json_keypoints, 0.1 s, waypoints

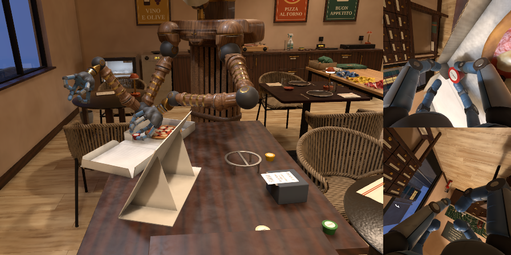R 788 -318 235, 82 17 -55, -9 98 17, 15, tips 0 0 179, 34 0 132, 0 34 132, -35 0 132. L 602 -20 52, 56 -54 -63, -83 -30 -48, 52, tips 0 37 179, 34 0 177, 0 -35 177, -40 -2 179. Base. Camera 1593 1237 624, -72 -61 -33, -65 76 -2
{"right": {"points": [689.7, -338.8, 301.2, 789.2, -335.2, 232.1, 786.1, -301.2, 238.1], "thumb": [0.0, -0.3, 178.8], "index": [34.2, 0.0, 131.9], "middle": [0.2, 34.0, 132.0], "ring": [-34.6, -0.5, 132.1]}, "left": {"points": [534.6, 45.4, 126.7, 571.9, -30.6, 34.4, 631.2, -9.2, 68.6], "thumb": [0.0, 36.9, 178.7], "index": [33.6, -0.2, 177.1], "middle": [-0.1, -34.5, 177.1], "ring": [-39.9, -1.6, 178.7]}, "base": [0.0, 0.0, 0.000]}

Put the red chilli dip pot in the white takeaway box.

{"right": {"points": [690.6, -338.8, 302.1, 789.3, -335.1, 231.7, 786.2, -300.9, 237.8], "thumb": [0.0, -1.2, 179.0], "index": [34.3, 0.0, 131.8], "middle": [0.2, 34.0, 132.1], "ring": [-34.3, 0.2, 132.7]}, "left": {"points": [535.6, 46.6, 127.1, 580.4, -26.7, 39.2, 624.5, -10.8, 64.6], "thumb": [0.0, 30.7, 176.5], "index": [30.2, -0.2, 175.7], "middle": [0.0, -30.4, 175.9], "ring": [-30.9, 2.4, 175.7]}, "base": [0.2, 0.1, 0.001]}
